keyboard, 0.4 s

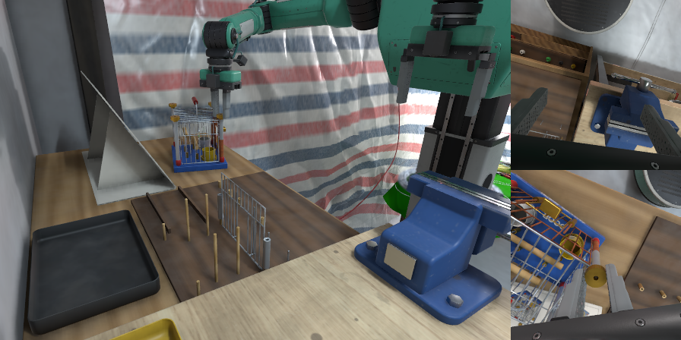R -95 218 937, 0 100 0, 87 0 -49, 24. L 313 104 568, 0 100 0, 59 0 -81, 110. Base. Camera 387, 1 39 92, 100 -2 0

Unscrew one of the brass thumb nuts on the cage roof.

R> e31 z11
